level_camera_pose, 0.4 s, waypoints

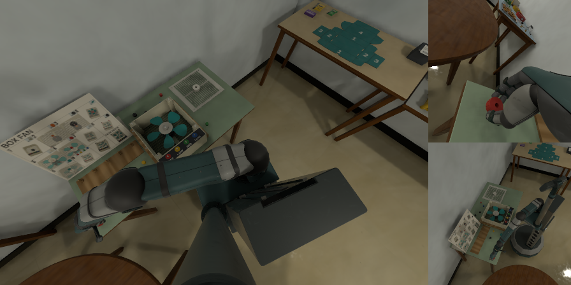R -563 789 -114, 0 100 0, -95 0 -31, 23, tips 15 27 124, 24 64 125, 6 65 125. Base. Camera 1573, 0 93 36, 100 0 0
R359697221500600500405500469023t500500500i500500500m500500500 B500500500

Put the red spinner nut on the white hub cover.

R360697222500600500404500470009t501516496i499492498m500493498
